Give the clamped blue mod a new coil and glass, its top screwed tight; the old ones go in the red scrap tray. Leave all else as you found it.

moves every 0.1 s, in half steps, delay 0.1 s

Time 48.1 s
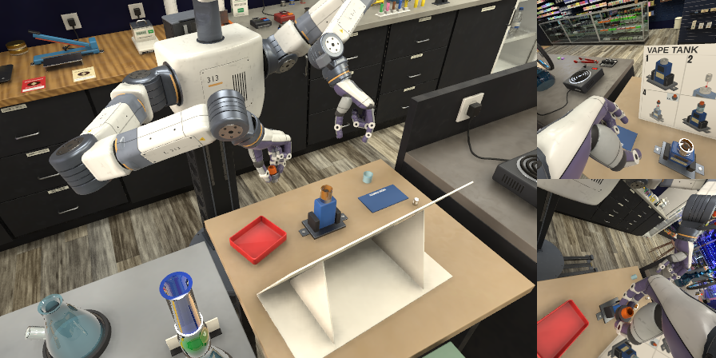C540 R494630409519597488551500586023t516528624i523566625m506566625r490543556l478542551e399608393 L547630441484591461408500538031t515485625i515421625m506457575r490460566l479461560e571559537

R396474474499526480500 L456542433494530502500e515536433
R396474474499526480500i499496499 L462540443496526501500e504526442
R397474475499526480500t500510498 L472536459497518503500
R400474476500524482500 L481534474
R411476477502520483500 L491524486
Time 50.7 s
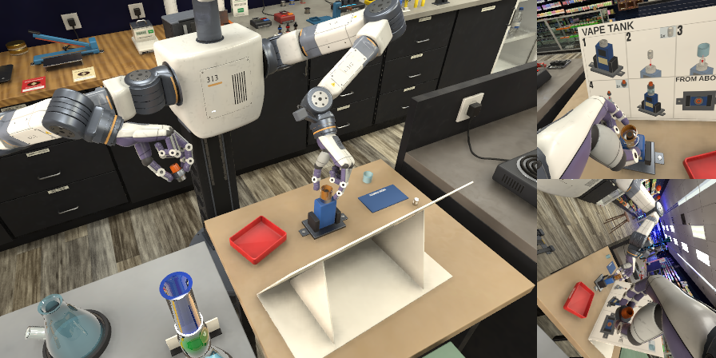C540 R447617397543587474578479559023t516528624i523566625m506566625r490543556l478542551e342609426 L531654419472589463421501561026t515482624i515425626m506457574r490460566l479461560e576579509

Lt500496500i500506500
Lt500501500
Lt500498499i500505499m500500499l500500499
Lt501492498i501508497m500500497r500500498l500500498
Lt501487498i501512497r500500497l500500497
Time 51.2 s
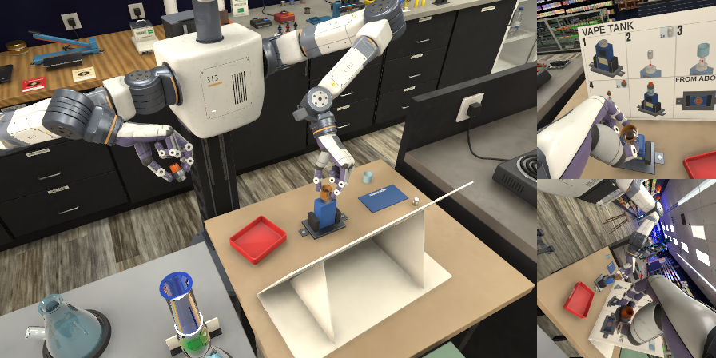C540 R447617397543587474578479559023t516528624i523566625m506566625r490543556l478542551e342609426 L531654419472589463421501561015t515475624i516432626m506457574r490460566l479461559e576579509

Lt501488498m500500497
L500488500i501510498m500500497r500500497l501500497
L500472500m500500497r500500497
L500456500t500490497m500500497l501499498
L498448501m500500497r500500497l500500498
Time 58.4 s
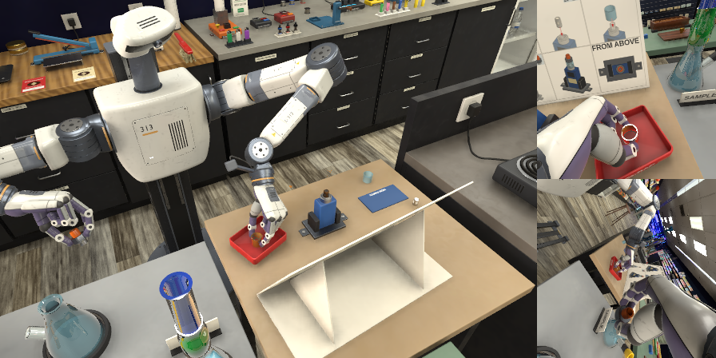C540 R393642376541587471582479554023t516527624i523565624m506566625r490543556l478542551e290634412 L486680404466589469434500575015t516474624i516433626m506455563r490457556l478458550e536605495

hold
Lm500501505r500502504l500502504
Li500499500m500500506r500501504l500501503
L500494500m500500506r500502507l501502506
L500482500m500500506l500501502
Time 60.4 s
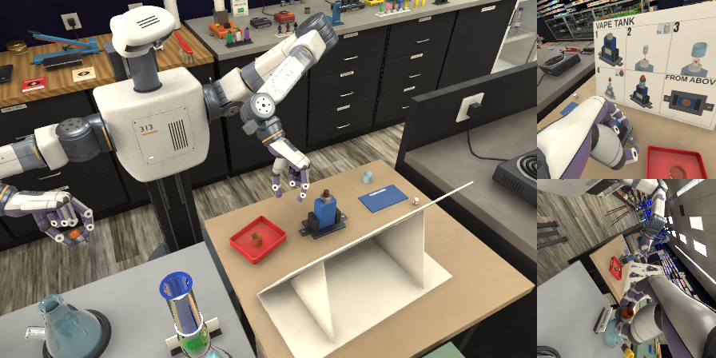C540 R393642376541587472582479554023t515527624i523565624m506566625r490543556l478542551e290634412 L508652416490591461403500526023t515480624i515426626m506457574r490459566l479462559e530588510

L551474528497464500500
L550474526497466500500e500502518
L548476528496468498500e502504519
L546480525496470498500
L541484518494474499500
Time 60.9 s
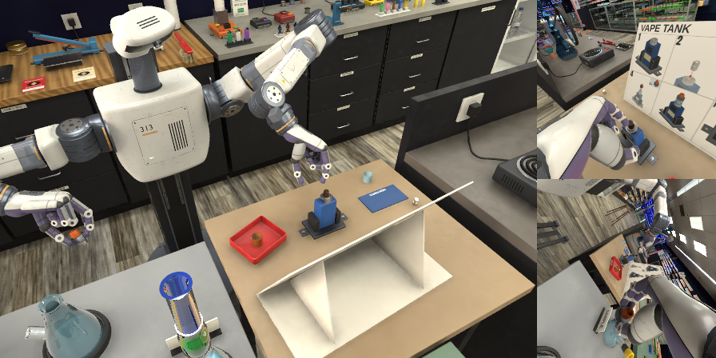C540 R393642376541587472582479554023t515527624i523565624m506566625r490543556l478542551e290634412 L522646423502590457400500495023t515480624i515426626m506457574r490459566l479462559e530588516

L532496510496480501500
L519514498498488501500
L507524489
L502518490
hold
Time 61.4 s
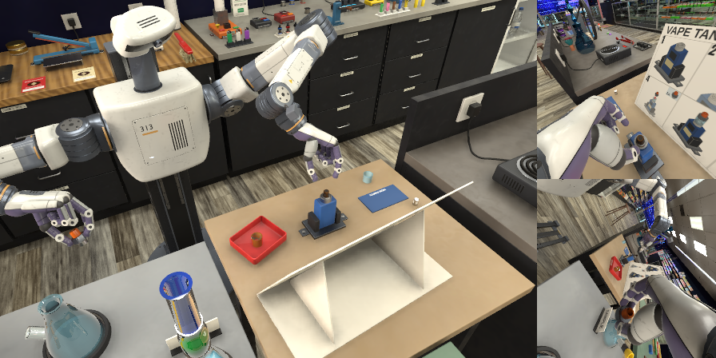C540 R393642376541587471582479554023t515527624i523565624m506566625r490543556l478542551e290634412 L529646424508589456402499480023t515480624i515426626m506457574r490459566l479462559e530588516

hold
L499512496t500497500i500504500
L500524487r500500499l500499500
L502530483500500497500t501492499i501509499m500500498r500500498l500499499
L501526486t500499500i500503500m500499500r500501500l500499500
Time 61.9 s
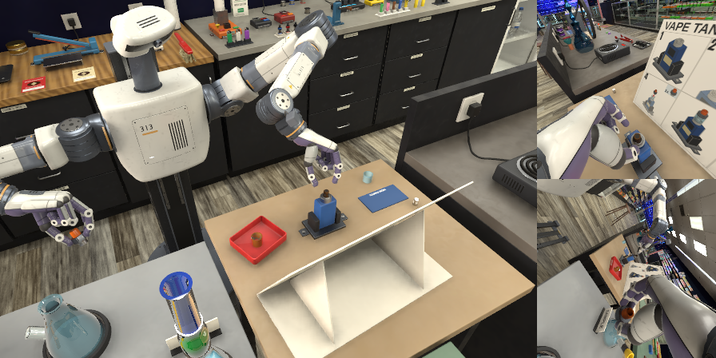C540 R393642376541587471582479554023t515527624i523565624m506566625r490543556l478542551e290634412 L529649422508589456402499480020t515478624i515429626m506457574r490459566l479461559e530588513

L501522492t501495499i501506499m500500499r500500499
L502516493t500502500i500498500m500500501r500500501l500500501
L502510496m500500501
Lt499502501
hold
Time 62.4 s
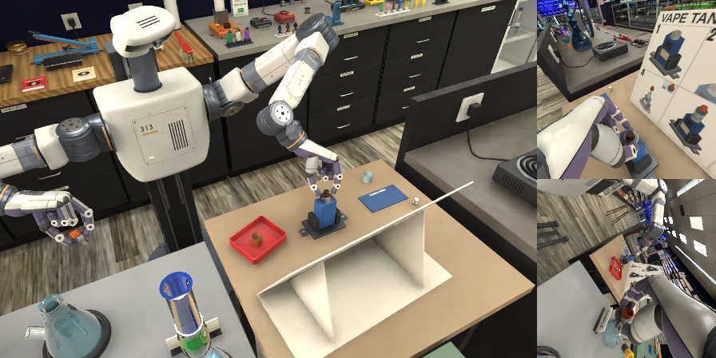C540 R393642376541587471582479554023t515527624i523565624m506566625r490543556l478542551e290634412 L530654420510589456402501480016t515475624i516432625m506457574r490459566l478461559e530589509

hold
Lt500489500i500511500
Rt501511498i500497500 L500500497t500487500
Li500511500
Lt501495499i501504499m500500499
Lt501492497i501507497m500500497r500500497l501500498
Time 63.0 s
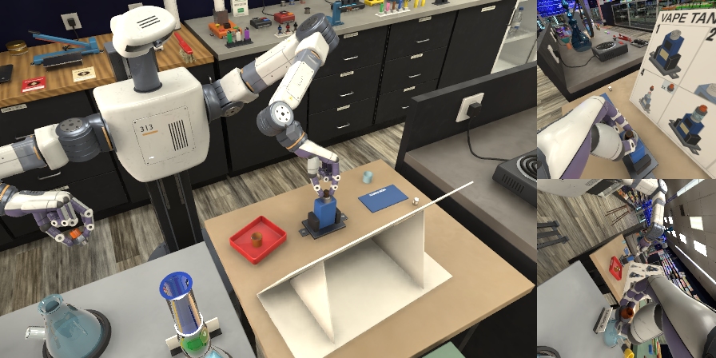C540 R393642376541587472582479554023t516528625i523566625m506566625r490543556l478542551e290634412 L530654419510589456402501480003t515466625i515440626m506456574r490459566l478461559e530589509

Lt501489496i502511496
Li501510496m500500497l501500497
Li502510497m500500497r500500497l501500497
Lm500500497
Lm500500497r500500497l500500498
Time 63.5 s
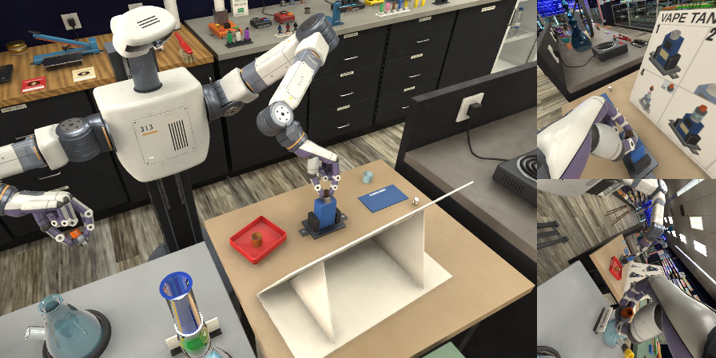C540 R393642376541587472582479554023t516528625i523566625m506566625r490543556l478542551e290634412 L530654419510589456402501480001t515465624i516441625m506456571r490460563l479461556e530589509

Lm500500497r500500497l500500498
hold
Lt502490497m500500497r500499497l500499498
hold
L500488500m500500497l500499498
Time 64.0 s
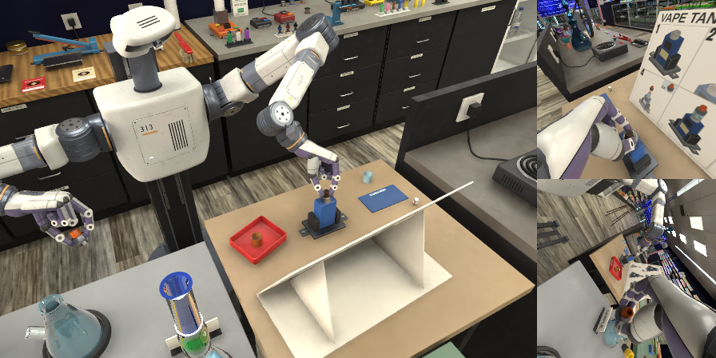C540 R393642376541587471582479554023t516528625i523566625m506566625r490543556l478542551e290634412 L530654419510589456402501480001t515465624i516441625m507456566r491459558l479460553e530589509

L500468500r499499498
L492466499501506502500
L478490495503518500500
L467512491506528501500m500499499r500498499l500499499
L459520487507534499500e508512501
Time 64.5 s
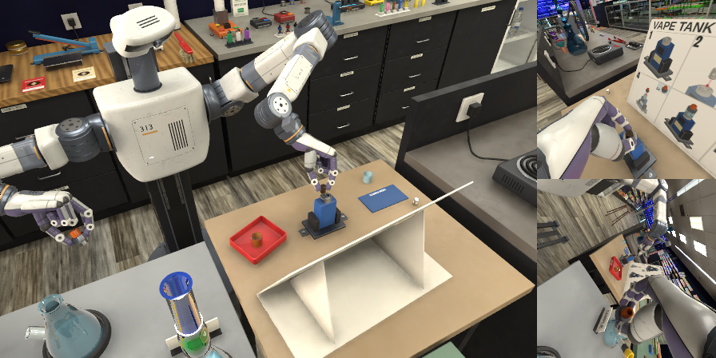C540 R393642376541587471582479554023t516528625i523566625m506566625r490543556l478542551e290634412 L527650419506590456401501488001t515465624i516441625m507456564r490458556l479459551e529587511

L454518488506538501500
L451514488503540500500
L453510489503538500500
L454508488503538500500
L453510487501538502500
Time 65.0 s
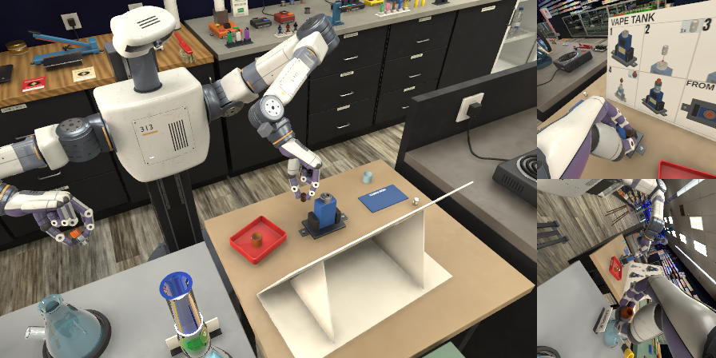C540 R393642376541587471582479554023t516528625i523566625m506566625r490543556l478542551e290634412 L514654416492592461402501522002t515465624i516441625m507455563r490457555l478458551e531590511

L453512487500540503500
L454514488498540504500
L454518488497538503500
L457528489497538503500
L460538489495536504500
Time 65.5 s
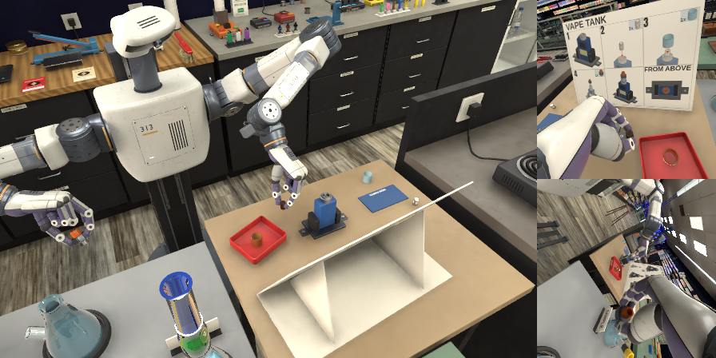C540 R393642376541587471582479554023t516528625i523566625m506566625r490543556l478542551e290634412 L501658413478591466416500554002t515465624i516441625m507455563r490457555l478458551e533593512

L467544491495532504500
L471546493495530504500e518536493
L477544493495524504500e516536492
L486540496497514503500
L493530498498506501500
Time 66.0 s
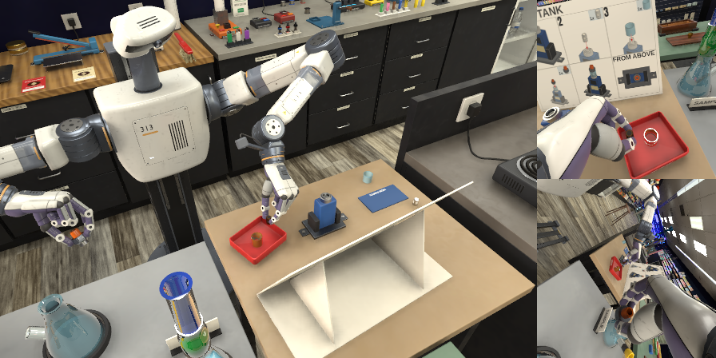C540 R393642376541587471582479554023t516528625i523566625m506566625r490543556l478542551e290634412 L493669411466589470433500574002t515465624i516441625m507455563r490457555l478458551e537600510

L497514500
hold
hold
L501512502
L501524502
L501530502
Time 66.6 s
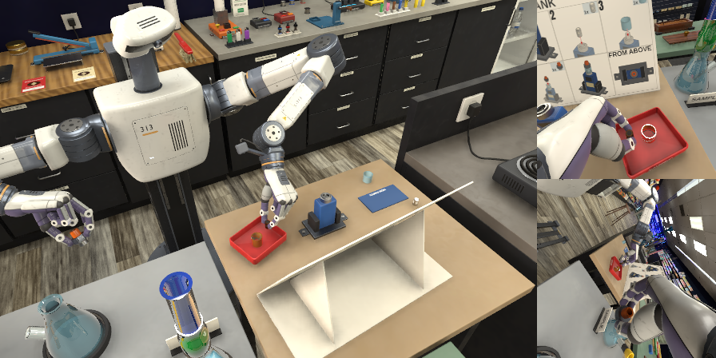C540 R393642376541587471582479554023t516528625i523566625m506566625r490543556l478542551e290634412 L493673411466589470434500575002t515465624i516441625m507455563r490457555l478458551e538603509

L500526500e502506490
L498522501499500498500e500496490
L498516501e498494491
Le499496496
hold
